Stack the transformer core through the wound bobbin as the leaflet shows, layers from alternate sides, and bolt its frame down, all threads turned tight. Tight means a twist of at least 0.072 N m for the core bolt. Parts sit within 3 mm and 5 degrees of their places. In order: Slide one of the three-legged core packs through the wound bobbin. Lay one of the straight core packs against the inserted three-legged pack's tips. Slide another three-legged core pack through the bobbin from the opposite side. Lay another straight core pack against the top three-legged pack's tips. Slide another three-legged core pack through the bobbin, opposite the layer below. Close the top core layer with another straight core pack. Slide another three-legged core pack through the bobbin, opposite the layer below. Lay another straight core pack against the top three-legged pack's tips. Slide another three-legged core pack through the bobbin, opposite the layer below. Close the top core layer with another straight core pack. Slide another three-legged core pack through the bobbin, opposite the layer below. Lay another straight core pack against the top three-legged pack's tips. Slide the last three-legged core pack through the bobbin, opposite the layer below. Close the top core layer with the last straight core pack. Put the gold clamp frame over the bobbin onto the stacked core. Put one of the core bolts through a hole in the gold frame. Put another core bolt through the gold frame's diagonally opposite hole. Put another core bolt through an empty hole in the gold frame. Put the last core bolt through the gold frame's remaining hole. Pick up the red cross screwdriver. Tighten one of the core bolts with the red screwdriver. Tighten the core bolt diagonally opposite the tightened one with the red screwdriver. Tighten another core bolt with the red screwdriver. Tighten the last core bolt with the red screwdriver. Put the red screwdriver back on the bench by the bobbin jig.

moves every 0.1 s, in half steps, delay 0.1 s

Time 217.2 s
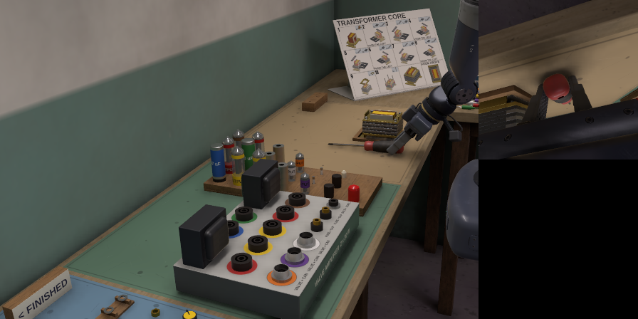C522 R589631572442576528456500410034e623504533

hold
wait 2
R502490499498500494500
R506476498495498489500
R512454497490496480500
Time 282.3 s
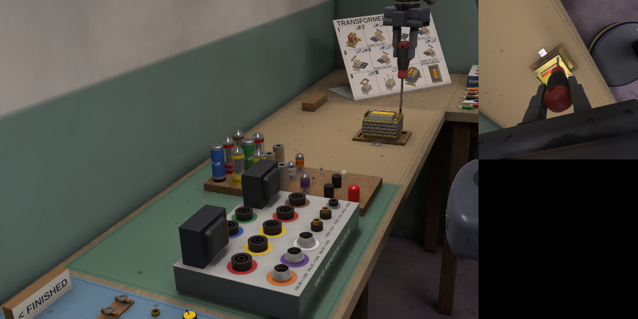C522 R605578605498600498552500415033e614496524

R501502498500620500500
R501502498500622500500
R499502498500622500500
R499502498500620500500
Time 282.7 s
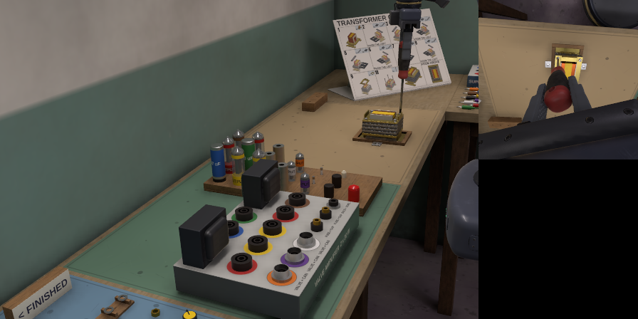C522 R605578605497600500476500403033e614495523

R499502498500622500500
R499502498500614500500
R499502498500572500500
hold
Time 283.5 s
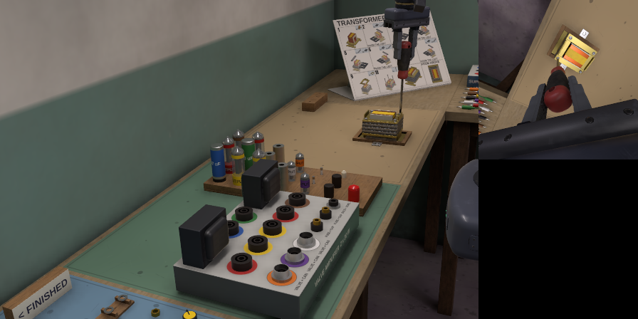C522 R605578604499600502406500467033e614494523

R502488499502400499500
R502488499502382499500
R500494500502382499500
R500500500499382498500
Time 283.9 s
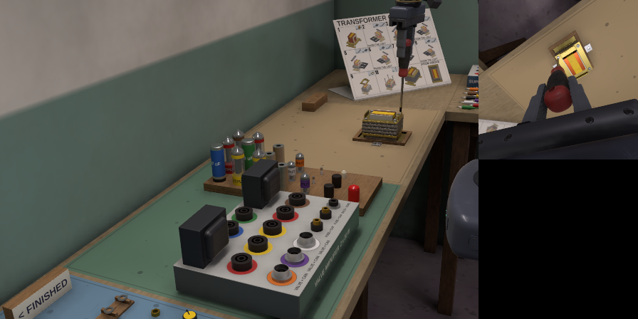C522 R605576605498600501440500420033e614494522

R500500500499380498500
R500498500500380500500
R499496498502380499500
R499498498502380499500
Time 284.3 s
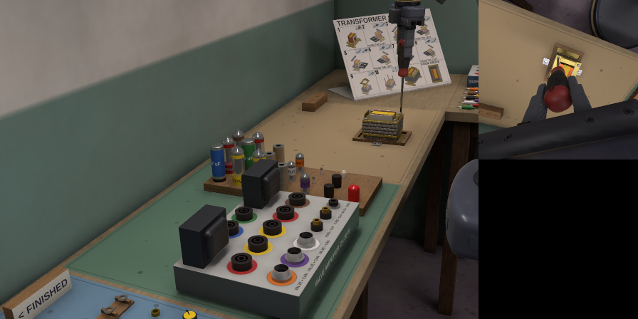C522 R605576605498600499536499407033e614495524

R499498498500380500500
R500500500500380500500
R498500501502380499500
R498498499502380499500
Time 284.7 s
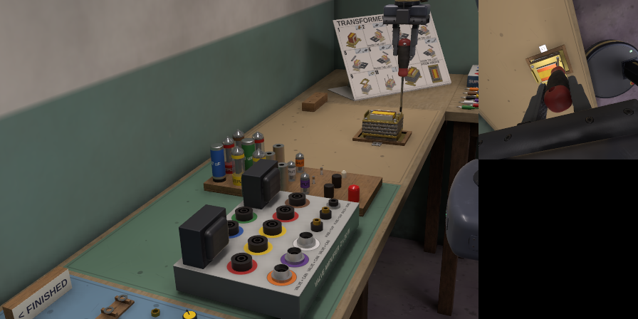C522 R605576605499600498591500459033e614496525

R499498498499380498500
R499498498499380498500
R499498496502380499500
R499498496502380499500
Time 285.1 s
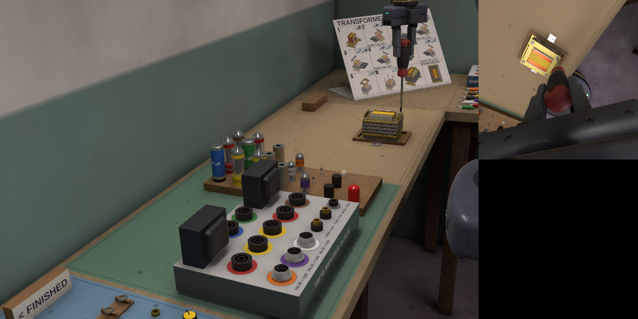C522 R604576605502600498583500556033e613496524

R499498498502380499500
R499498498500380500500
R501500496500380500500
R501506496502380499500
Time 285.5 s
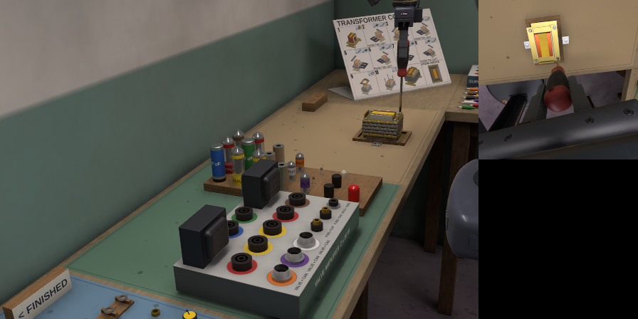C522 R604576605502600500519500598033e613495524

R501510498502396499500
R502506499500480500500
R500502500500570500500
R500502500500614500500
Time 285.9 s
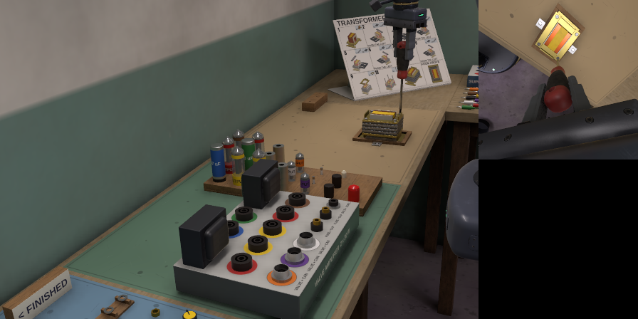C522 R604578605502600501468500595033e613495523

R500502500500622500500
R500502500500622500500
R502502499500620500500
R502502499500622500500
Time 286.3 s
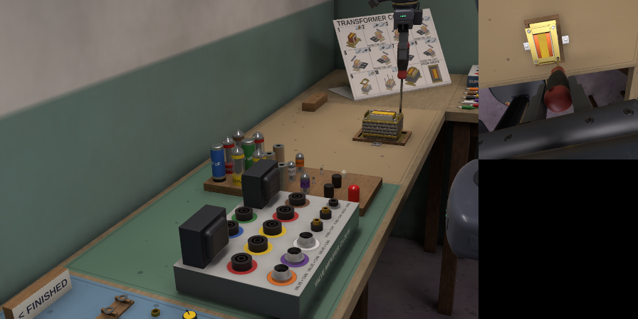C522 R604578605502600499544500590033e613496524

R502502501500622500500
R502502501500624500500
R502502499500624500500
R504502499500622500500
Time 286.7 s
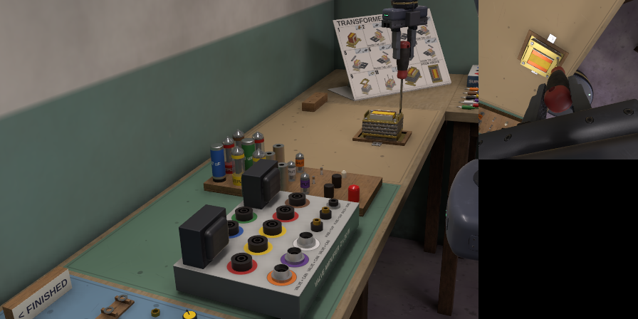C522 R604578605501600498598500522033e613496525

R504502499500622500500
R502502499500624500500
R501502498500622500500
R501502498500622500500
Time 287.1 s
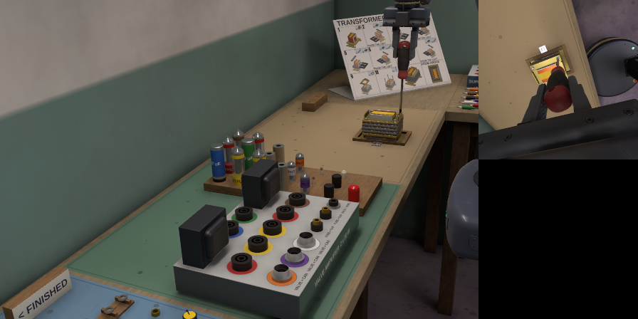C522 R605578605498600498578500437033e614496525

R501502498500624500500
R501502498500622500500
R499502498500620500500
R499502498498622501500
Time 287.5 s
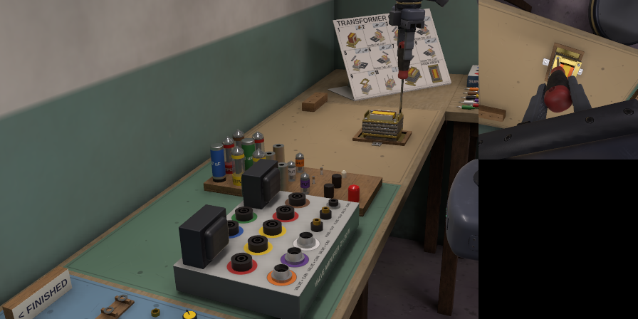C522 R605578605497600500499500400033e614495524

R499502498498622501500
R499502498500622500500
R499502498499614498500
R499502498499572498500
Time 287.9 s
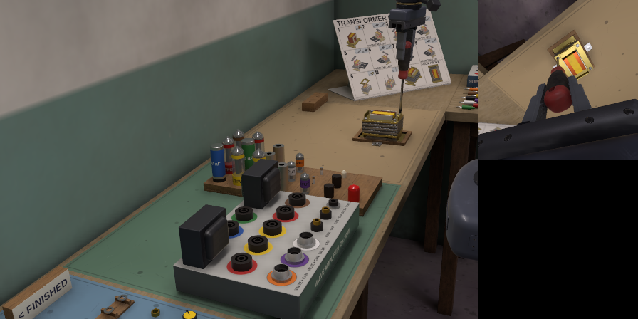C522 R605578604498600502421499438033e614494523

R499502498500526500500
hold
hold
R500492500500492500500
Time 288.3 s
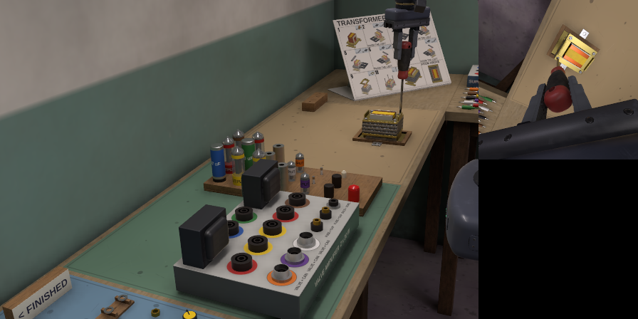C522 R605578604499600502406499466033e614494522

R500486500499476498500
R502488499500440500500
R501496498500404500500
R502500499502386499500
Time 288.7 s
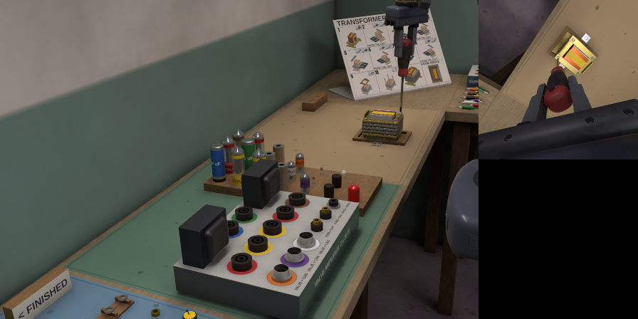C522 R605576605499600502416500446033e614494522

R500500500502382499500
R500498500500384500500
R500498500500384500500
R500498500502382499500
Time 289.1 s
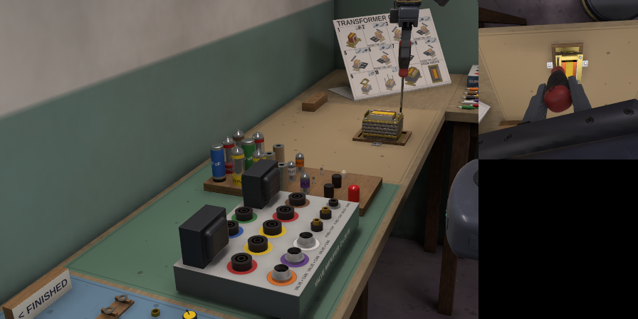C522 R605576605498600499498499400033e614495524

R499498498502382499500
R499498498500382500500
R499500498500382500500
R498500501502382499500
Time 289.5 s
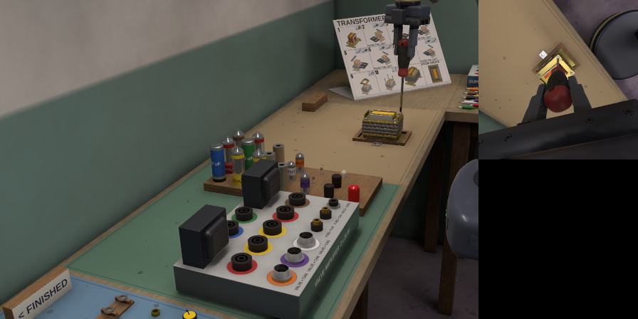C522 R605576605498600498576500435033e614496525

R498498501502382499500
R499498498501382498500
R499498498501382498500
R499498498500382500500
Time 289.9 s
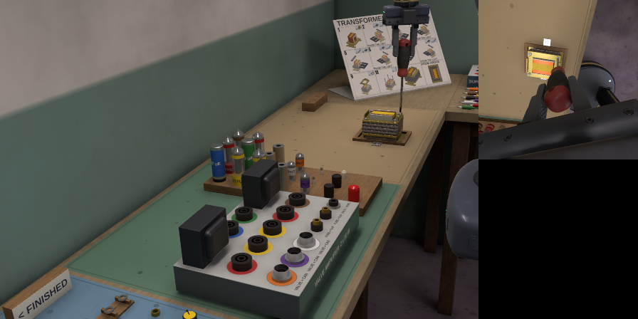C522 R605577605501600498600500507033e613496525

R499498498500384500500
R499498496502382499500
R499498496502382499500
R501498498500384500500
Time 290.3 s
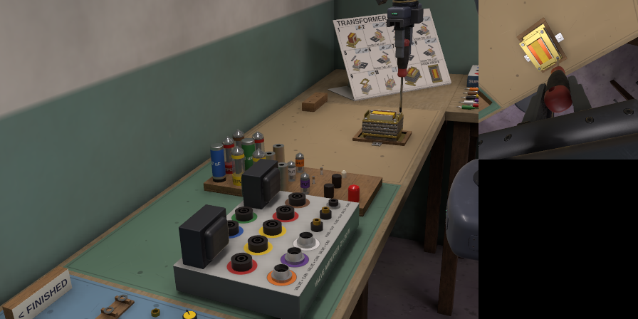C522 R604576605502600499548499588033e613495524

R501500498500384500500
R499506498502384499500
R499510496502398499500
R499506498500476500500
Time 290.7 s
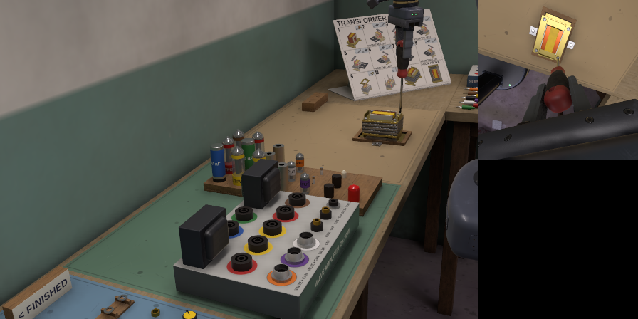C522 R604578605502600501465500594033e613495523

R500502500500562500500
R500502500500600500500
R500502500500608500500
R502502499500610500500
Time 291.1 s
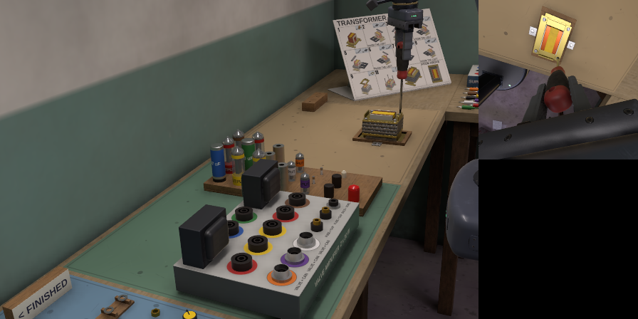C522 R604578605502600500496500600033e613495524

R502502499500612500500
R502502499500612500500
R502502499500612500500
R502502499500612500500
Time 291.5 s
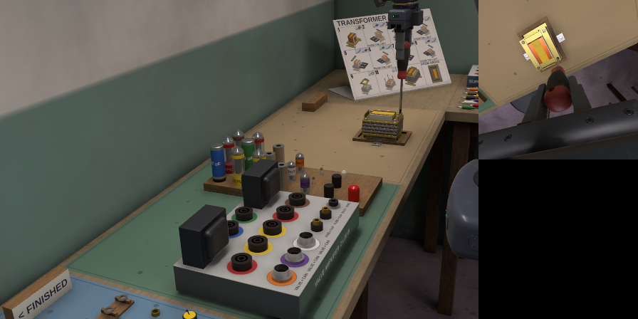C522 R604578605502600498576500565033e613496525

R502502499500612500500
R502502499500612500500
R504502499500612500500
R504502499500612500500
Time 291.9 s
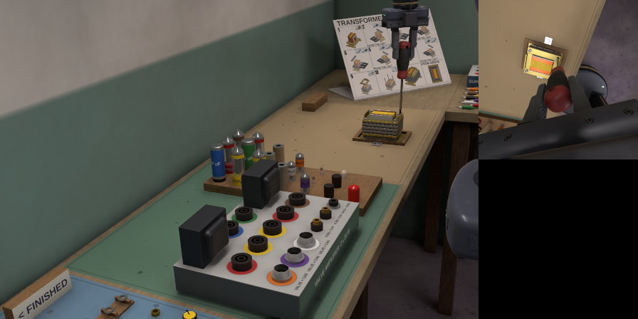C522 R605578605500600498599500488033e613496525

R502502499500612500500
R501502498500612500500
R501502498500612500500
R501502498500612500500
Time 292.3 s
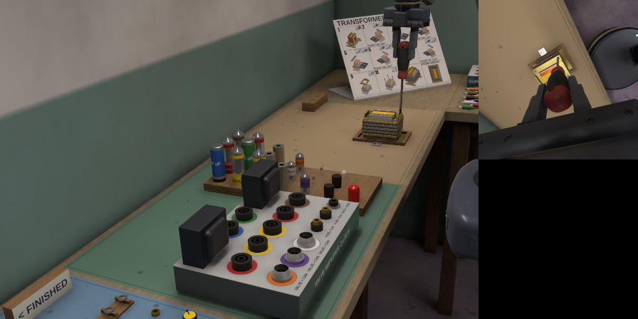C522 R605578605498600498567500426033e614496525

R501502498500604500500
R501502498500568500490
R499500498500530500490
R500500500500510500490
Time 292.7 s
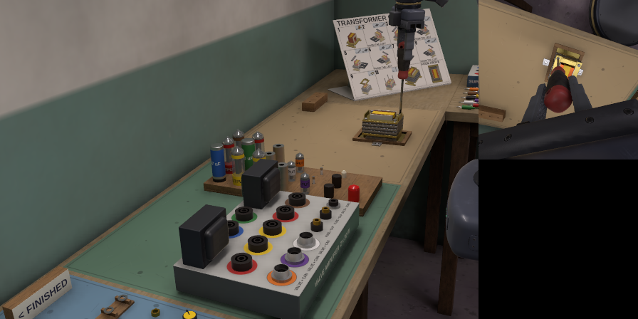C522 R605578605498600500506500400033e614495524

hold
hold
R499500498500506500500
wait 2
R499488498500486500500
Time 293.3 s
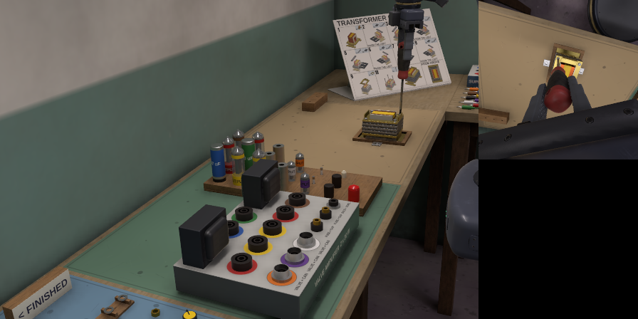C522 R605578605498600500505500400032e614495524

R499474498500464500500
R498468501500434500500
R495472504500410500500
R491484507500396500500
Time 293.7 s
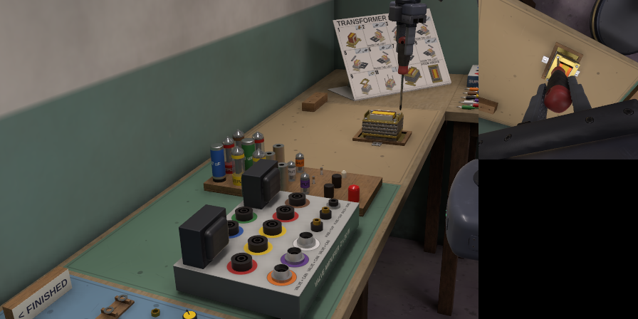C522 R605574605498600499531500405032e614495523

R490494507502390499500
R489500505502386499500
R489498505502386499500
R488498508500386500500
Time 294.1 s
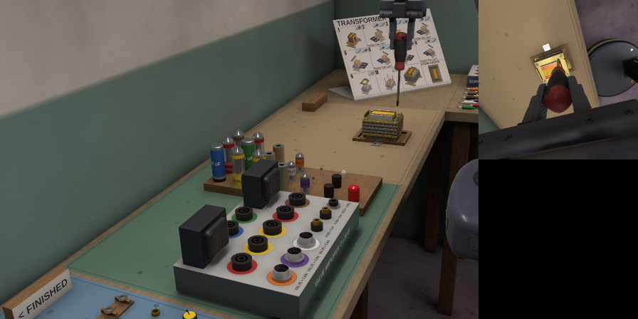C522 R602572607499600498594500467032e612497525

R488498508500386500500
R487500506502388499500
R488500503502386499500
R489498505502386499500
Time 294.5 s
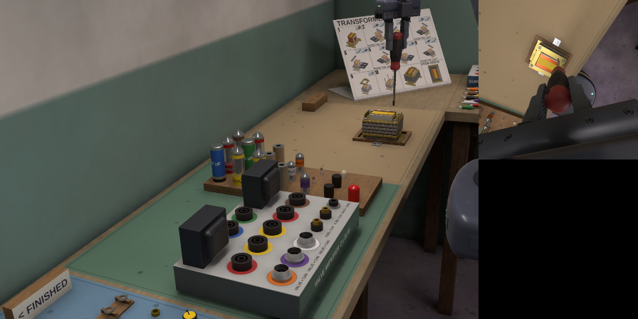C522 R599572609501600498587500550032e611498527

R489498505502386499500
R489498505502384499500
R488498503501386498500
R488498503501388498500
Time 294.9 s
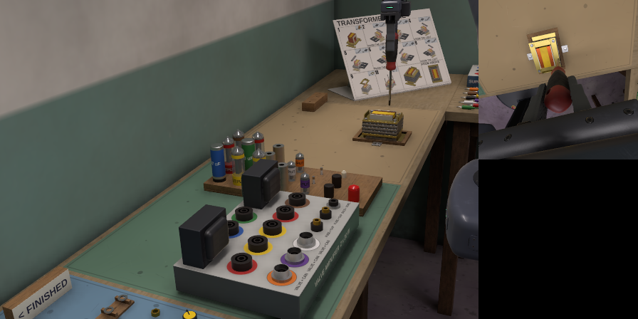C522 R597572610502600500519500598032e609499527

R489500505500388500500
R491500507500386500500
R491498505502386499500
R491498505502386499500
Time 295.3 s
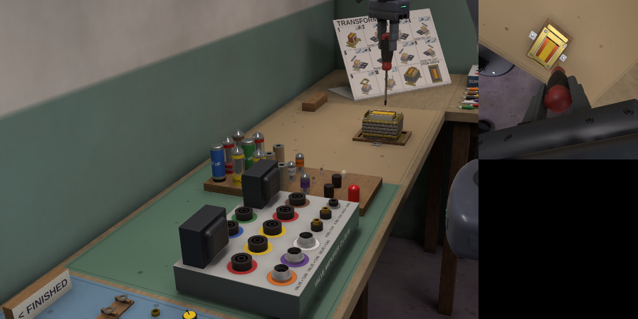C522 R595573611502600501448500585032e609500528

R491498505502390499500
R493500504500404500500
R494498502500424500500
R496498501500458500500
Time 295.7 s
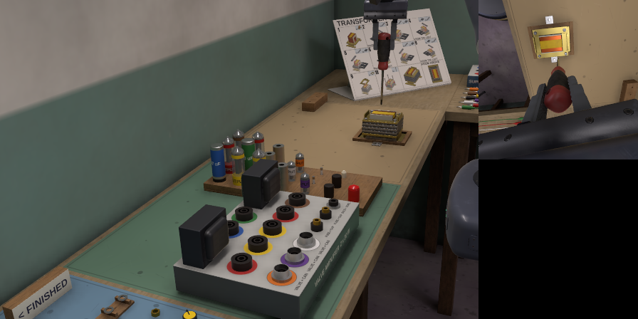C522 R593573613500600502402500522032e608500529

hold
hold
hold
R485502500500500500500
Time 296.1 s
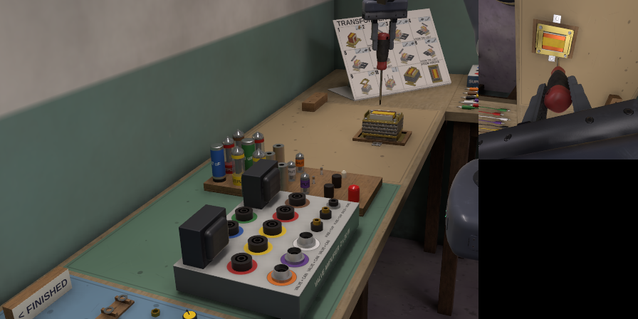C522 R592573613500600502400500503032e608501529

R472506504
R472512504
R484518501
R492516500
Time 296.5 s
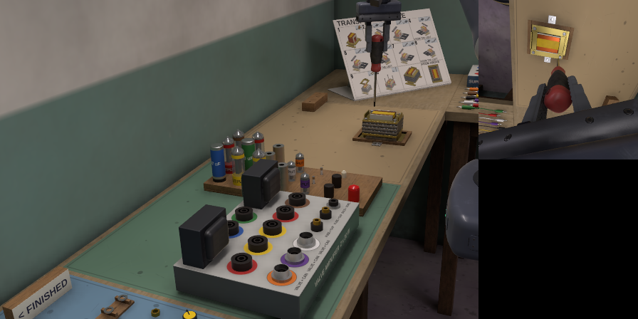C522 R588575614500600502400500503032e606503531

R498514499500508500500
R499508498500548500500
R499504498498592501500
R499504498498614501500
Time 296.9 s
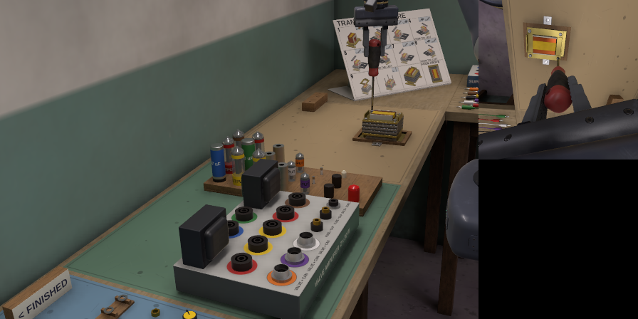C522 R587577614501600502404500528032e605504531

R499504498498620501500
R499504498498622501500
R500504500498620501500
R500502500498620501500
